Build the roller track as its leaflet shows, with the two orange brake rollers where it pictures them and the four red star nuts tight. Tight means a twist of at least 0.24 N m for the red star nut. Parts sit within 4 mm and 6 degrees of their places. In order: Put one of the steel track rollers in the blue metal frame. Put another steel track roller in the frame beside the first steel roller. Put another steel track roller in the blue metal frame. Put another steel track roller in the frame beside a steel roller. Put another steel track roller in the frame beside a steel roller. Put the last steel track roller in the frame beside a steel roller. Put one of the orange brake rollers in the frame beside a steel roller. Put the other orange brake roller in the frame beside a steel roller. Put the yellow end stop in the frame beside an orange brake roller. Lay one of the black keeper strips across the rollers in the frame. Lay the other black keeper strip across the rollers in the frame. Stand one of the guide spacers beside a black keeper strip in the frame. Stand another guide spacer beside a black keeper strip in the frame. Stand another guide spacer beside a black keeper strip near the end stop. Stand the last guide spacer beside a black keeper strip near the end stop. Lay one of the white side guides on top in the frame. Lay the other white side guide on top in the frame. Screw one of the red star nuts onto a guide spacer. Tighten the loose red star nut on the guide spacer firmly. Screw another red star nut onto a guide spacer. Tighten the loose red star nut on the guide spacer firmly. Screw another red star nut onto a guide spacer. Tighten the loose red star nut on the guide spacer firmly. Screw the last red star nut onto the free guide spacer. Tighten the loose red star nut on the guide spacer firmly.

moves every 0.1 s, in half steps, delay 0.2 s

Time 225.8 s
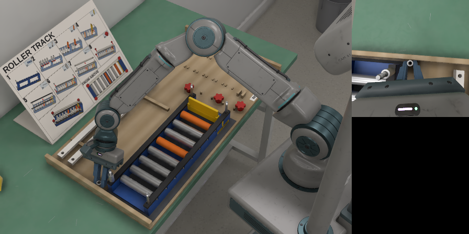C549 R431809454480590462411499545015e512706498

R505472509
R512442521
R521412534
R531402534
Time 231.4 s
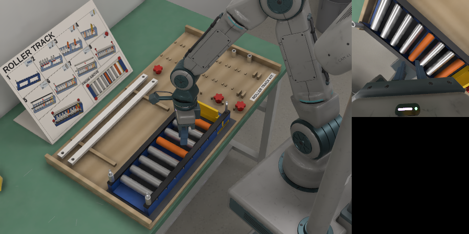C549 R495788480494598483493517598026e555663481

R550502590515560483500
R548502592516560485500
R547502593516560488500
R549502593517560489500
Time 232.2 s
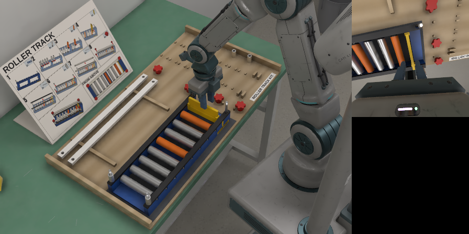C549 R516789517507600501570495571026e556663481

R548504592522560496500
R548502592523560497500
R548502592523560497500
R548502592524558499500
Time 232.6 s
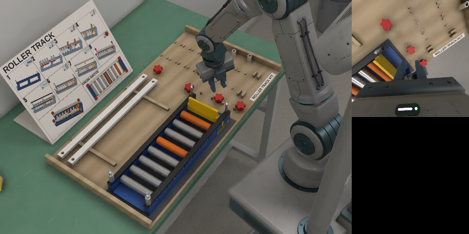C549 R526789535513599510592484535026e553664484

R550502590526558500500
R551502592528558504500
R551504592526558505500
R549510593528556506500e475530537
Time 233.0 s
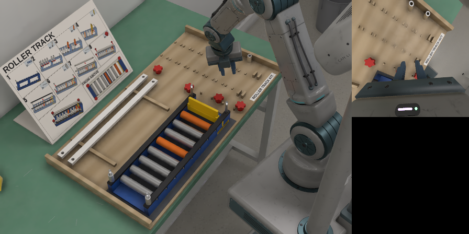C549 R536789553520596519598481492026e549668488

R552518596528554506500
R554532592528548506500
R549544583525542506500
R538548562516528505500
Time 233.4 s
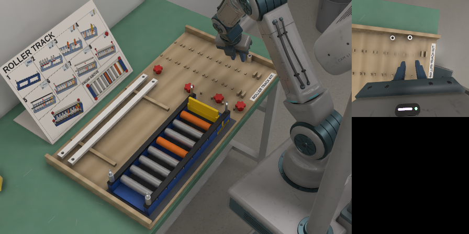C549 R546791572526593528587490452026e544674495

R527542538508514504500
R513526517
R504510505
hold
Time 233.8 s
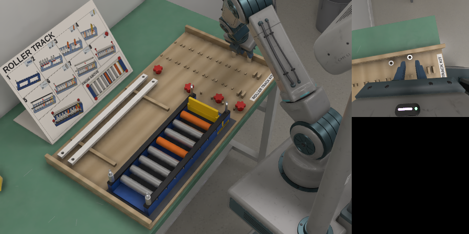C549 R554799584529590532575499434026e539683505

hold
hold
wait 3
R505516506
R509532511
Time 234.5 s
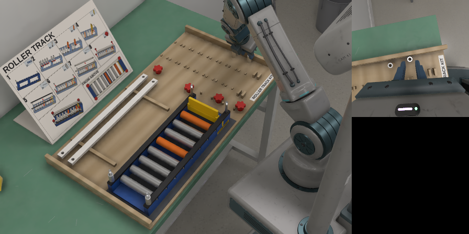C549 R555801585529590533575500434026e539684506

R511540514
R509532511
R505518506
hold
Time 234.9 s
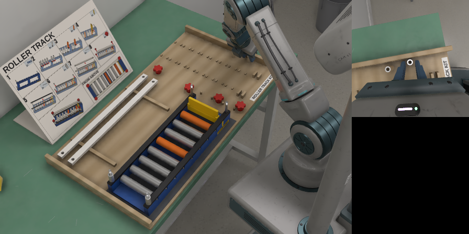C549 R556807587529590533575500434026e539688509

R501500502
R501498502502500499474
hold
R499500498500500500500
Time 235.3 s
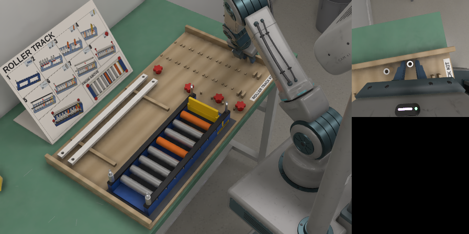C549 R557808588529590533575500434023e538690511

hold
hold
hold
R490474487
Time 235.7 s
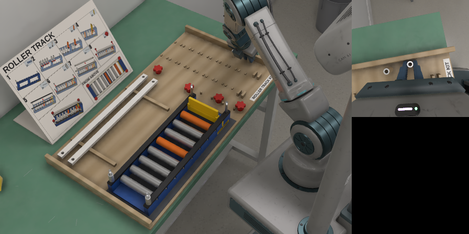C549 R557808588529590533575500434015e538690510

R481448472
R471430449
R469430433
R466436423
R465442413
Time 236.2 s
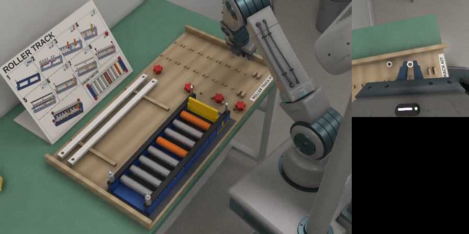C549 R554800583529590533575501434015e538683503

R466452407e508452415
R466458405e513456416
R467464402e516460419
R466466400
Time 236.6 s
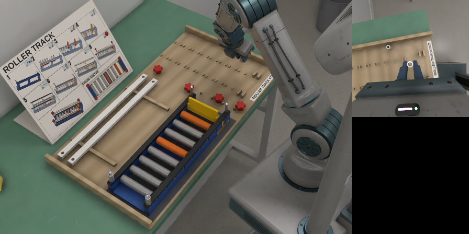C549 R547790568528590533575501434015e538672486

R466470400
R467472399
R469474398
R469474398
